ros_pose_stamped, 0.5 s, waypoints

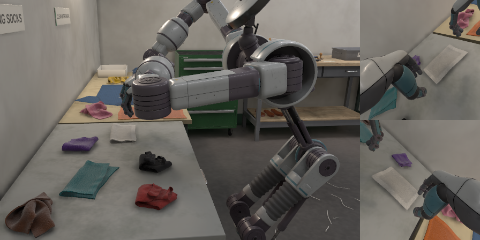R 611 -438 942, 1 0 -100, 96 28 1, 46, tips 21 25 153, 30 91 154, 5 91 155. L 590 -169 958, 1 0 -100, -96 27 -1, 46, tips 21 -25 153, 30 -91 155, 5 -91 155. Base. Camera 586 1332 1394, -12 -95 -30, -99 12 1
right_pose: {position: {x: 0.6106, y: -0.4384, z: 0.9423}, orientation: {x: 0.601, y: 0.799, z: 0.000, w: 0.004}}
right_gripper: {position: 0.0455}
right_thumb: {thumb_x: 0.0211, thumb_y: 0.0247, thumb_z: 0.1532}
right_index: {index_x: 0.0297, index_y: 0.0906, index_z: 0.1545}
right_middle: {middle_x: 0.0054, middle_y: 0.0907, middle_z: 0.1547}
left_pose: {position: {x: 0.5902, y: -0.1690, z: 0.9583}, orientation: {x: -0.605, y: 0.796, z: -0.004, w: 0.001}}
left_gripper: {position: 0.0462}
left_thumb: {thumb_x: 0.0210, thumb_y: -0.0248, thumb_z: 0.1529}
left_index: {index_x: 0.0300, index_y: -0.0914, index_z: 0.1547}
left_middle: {middle_x: 0.0055, middle_y: -0.0915, middle_z: 0.1546}
base: {forward: 0.0000, left: 0.0000, turn_left: 0.000}

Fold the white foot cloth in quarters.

right_pose: {position: {x: 0.6190, y: -0.4433, z: 0.9457}, orientation: {x: 0.571, y: 0.821, z: -0.001, w: 0.000}}
right_gripper: {position: 0.0460}
right_thumb: {thumb_x: 0.0213, thumb_y: 0.0246, thumb_z: 0.1532}
right_index: {index_x: 0.0297, index_y: 0.0907, index_z: 0.1545}
right_middle: {middle_x: 0.0054, middle_y: 0.0902, middle_z: 0.1546}
left_pose: {position: {x: 0.5948, y: -0.1575, z: 0.9661}, orientation: {x: -0.577, y: 0.817, z: 0.002, w: 0.000}}
left_thumb: {thumb_x: 0.0212, thumb_y: -0.0246, thumb_z: 0.1529}
left_index: {index_x: 0.0300, index_y: -0.0915, index_z: 0.1547}
left_middle: {middle_x: 0.0055, middle_y: -0.0916, middle_z: 0.1546}
base: {forward: 0.0000, left: -0.0001, turn_left: 0.000}
